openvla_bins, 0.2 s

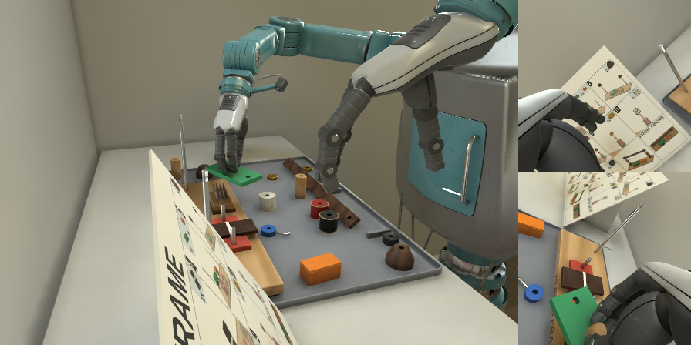R -51 -16 748, 1 93 37, -31 36 -88, 10, tips 15 31 124, 21 56 125, 4 56 125. L 118 -6 359, 1 93 37, 96 -11 26, 96, tips 15 12 123, 21 -106 124, 4 -106 125. Base. Camera 384, -1 -93 -37

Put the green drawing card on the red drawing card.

127 138 100 130 155 138 0 128 128 128 128 128 128 128 128 128 128 128 128 128 128 128 255 128 128 128 128 128 128 128 128 128 128 128 128
